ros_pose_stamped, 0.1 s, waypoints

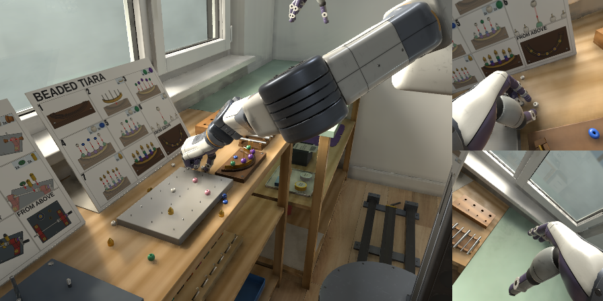R 431 -281 356, 0 0 -100, 100 0 0, 96, tips 15 -12 123, 21 106 124, 4 106 125, -13 107 122, -28 104 102. L 557 250 16, 10 -30 -95, -98 -19 -4, 7, tips 15 -31 124, 15 -63 125, 6 -44 73, -9 -41 64, -21 -39 58. Base. Camera 113 969 475, 41 -80 -44, -89 -45 -1
right_pose: {position: {x: 0.4310, y: -0.2810, z: 0.3557}, orientation: {x: -0.707, y: -0.707, z: 0.000, w: 0.000}}
right_gripper: {position: 0.0960}
right_thumb: {thumb_x: 0.0149, thumb_y: -0.0120, thumb_z: 0.1231}
right_index: {index_x: 0.0211, index_y: 0.1057, index_z: 0.1242}
right_middle: {middle_x: 0.0039, middle_y: 0.1063, middle_z: 0.1253}
right_ring: {ring_x: -0.0125, ring_y: 0.1067, ring_z: 0.1216}
right_little: {little_x: -0.0281, little_y: 0.1044, little_z: 0.1022}
left_pose: {position: {x: 0.5569, y: 0.2497, z: 0.0156}, orientation: {x: 0.758, y: -0.633, z: 0.134, w: 0.084}}
left_gripper: {position: 0.0069}
left_thumb: {thumb_x: 0.0152, thumb_y: -0.0314, thumb_z: 0.1242}
left_index: {index_x: 0.0154, index_y: -0.0630, index_z: 0.1248}
left_middle: {middle_x: 0.0062, middle_y: -0.0435, middle_z: 0.0730}
left_ring: {ring_x: -0.0094, ring_y: -0.0407, ring_z: 0.0644}
left_little: {little_x: -0.0215, little_y: -0.0393, little_z: 0.0582}
base: {forward: 0.0000, left: 0.0000, turn_left: 0.000}

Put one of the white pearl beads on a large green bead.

right_pose: {position: {x: 0.4314, y: -0.2800, z: 0.3559}, orientation: {x: -0.707, y: -0.707, z: 0.000, w: 0.000}}
left_pose: {position: {x: 0.5573, y: 0.2505, z: 0.0149}, orientation: {x: 0.758, y: -0.633, z: 0.134, w: 0.084}}
left_gripper: {position: 0.0055}
left_thumb: {thumb_x: 0.0142, thumb_y: -0.0344, thumb_z: 0.1252}
left_index: {index_x: 0.0154, index_y: -0.0600, index_z: 0.1258}
left_middle: {middle_x: 0.0060, middle_y: -0.0440, middle_z: 0.0730}
left_ring: {ring_x: -0.0104, ring_y: -0.0397, ring_z: 0.0664}
left_little: {little_x: -0.0213, little_y: -0.0393, little_z: 0.0582}
base: {forward: 0.0000, left: -0.0006, turn_left: 0.000}
